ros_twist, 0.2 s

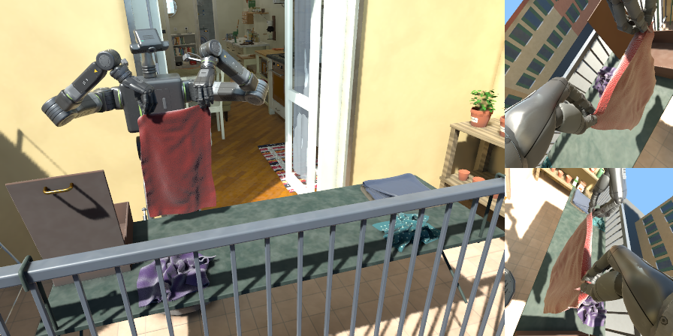R 406 -19 1265, 0 -1 -100, 25 97 -1, 2, tips 14 38 125, 17 53 126, 4 56 124, -12 46 120, -28 49 109. L 403 195 1264, 0 0 -100, -87 49 0, 0, tips 14 -37 125, 18 -53 126, 4 -52 126, -12 -47 122, -27 -49 109. Base. Camera 1814 49 1623, -88 21 -42, 25 97 -4

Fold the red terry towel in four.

right_twist: {linear: {x: -0.003, y: -0.001, z: 0.000}, angular: {x: 0.00, y: 0.00, z: 0.00}}
right_gripper: {position: 0.000}
right_thumb: {thumb_x: 0.000, thumb_y: 0.000, thumb_z: 0.000}
right_index: {index_x: 0.000, index_y: 0.000, index_z: 0.000}
right_middle: {middle_x: 0.000, middle_y: 0.000, middle_z: 0.000}
right_ring: {ring_x: 0.000, ring_y: 0.000, ring_z: 0.000}
right_little: {little_x: 0.000, little_y: 0.000, little_z: 0.000}
left_twist: {linear: {x: -0.003, y: -0.003, z: -0.001}, angular: {x: 0.00, y: 0.00, z: 0.00}}
left_gripper: {position: 0.000}
left_thumb: {thumb_x: 0.000, thumb_y: 0.000, thumb_z: 0.000}
left_index: {index_x: 0.000, index_y: 0.000, index_z: 0.000}
left_middle: {middle_x: 0.000, middle_y: 0.000, middle_z: 0.000}
left_ring: {ring_x: 0.000, ring_y: 0.000, ring_z: 0.000}
left_little: {little_x: 0.000, little_y: 0.000, little_z: 0.000}
cmd_vel: {linear: {x: 0.000, y: 0.000}, angular: {z: 0.00}}
